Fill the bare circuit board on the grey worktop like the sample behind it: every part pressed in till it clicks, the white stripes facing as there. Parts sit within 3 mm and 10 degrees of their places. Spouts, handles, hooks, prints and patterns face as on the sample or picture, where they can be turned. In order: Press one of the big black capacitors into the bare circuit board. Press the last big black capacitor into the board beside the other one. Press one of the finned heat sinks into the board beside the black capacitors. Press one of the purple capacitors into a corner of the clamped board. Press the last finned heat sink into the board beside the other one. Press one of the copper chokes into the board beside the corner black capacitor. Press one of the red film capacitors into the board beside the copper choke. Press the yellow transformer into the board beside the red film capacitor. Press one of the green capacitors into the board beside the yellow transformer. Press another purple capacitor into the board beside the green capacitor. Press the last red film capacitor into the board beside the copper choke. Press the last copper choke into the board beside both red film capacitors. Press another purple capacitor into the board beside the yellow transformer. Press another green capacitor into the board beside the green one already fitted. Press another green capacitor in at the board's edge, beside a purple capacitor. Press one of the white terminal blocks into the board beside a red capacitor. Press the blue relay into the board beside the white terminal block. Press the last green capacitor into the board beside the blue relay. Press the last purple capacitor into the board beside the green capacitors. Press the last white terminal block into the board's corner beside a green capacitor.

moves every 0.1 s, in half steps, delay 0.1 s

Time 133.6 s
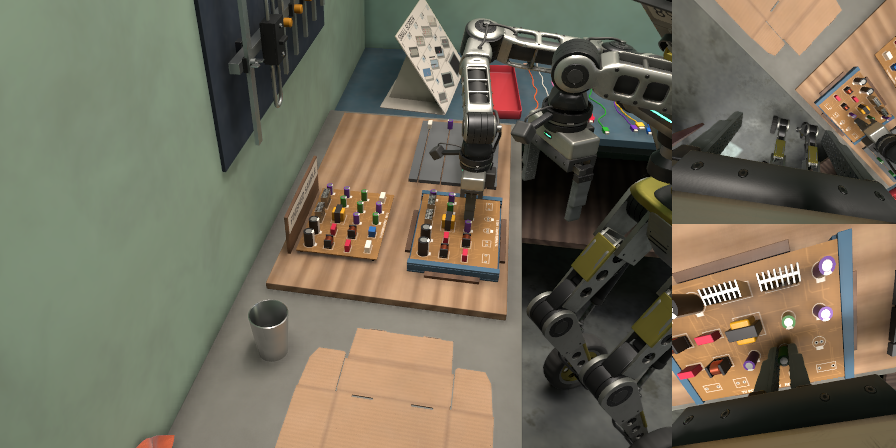C537 R570715534499600499523501597013e582643603 L583648456500600500468500595110e651607438

R501490503
hold
hold
hold
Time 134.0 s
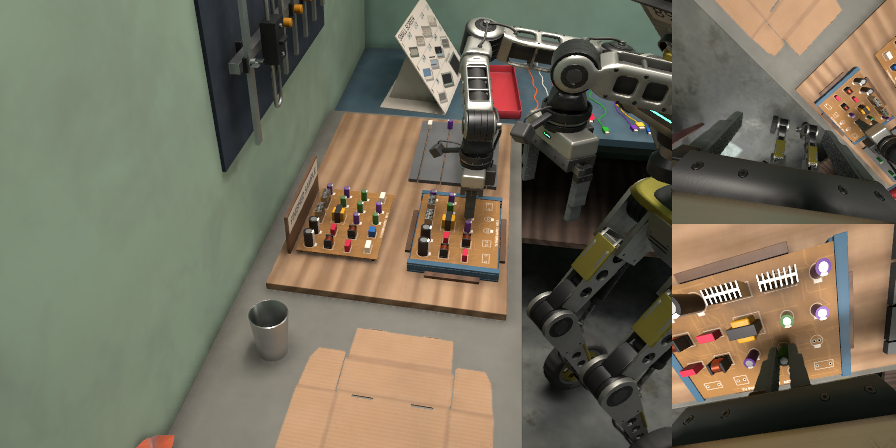C537 R570714534500600500523500597013e582642604 L582648456500600500468500595110e651607438

R498502499
hold
R498502499
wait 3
R500506500
R500510500
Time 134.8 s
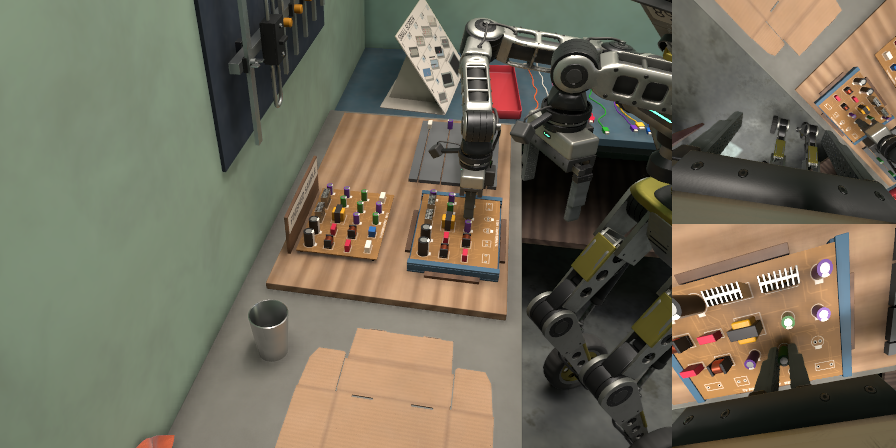C537 R570714534500600500523500597013e582642604 L582648456500600500468500595110e651607438

R500512500
R498514499
R497516501
R499518502
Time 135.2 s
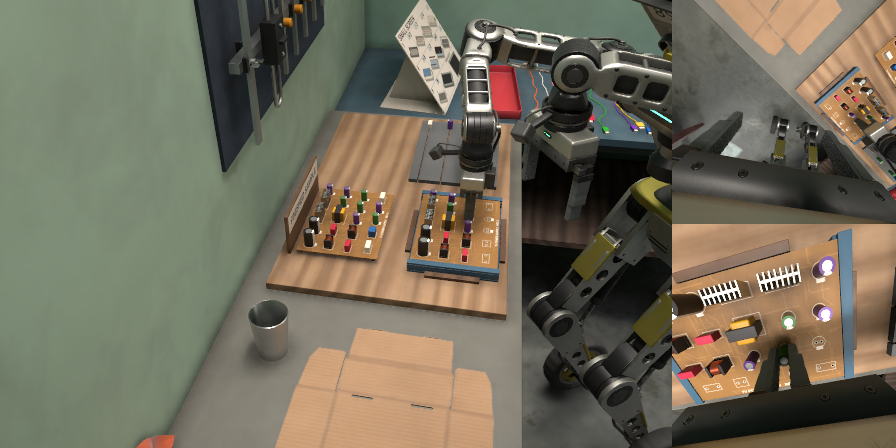C537 R570715534500600499523501597013e582643603 L583648456500600500468500595110e651607438

hold
hold
R497510501
R499500502
R499494502
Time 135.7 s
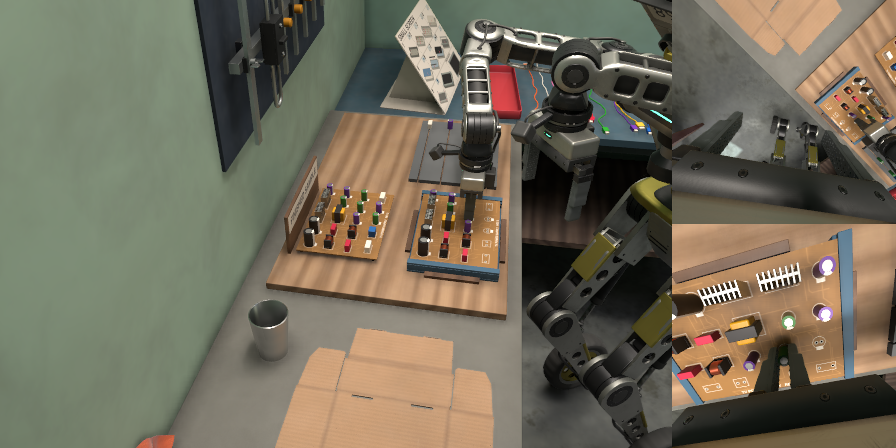C537 R570715534500600499522500597013e582643603 L583648456500600500468500595110e651607438

R499490502
hold
hold
hold
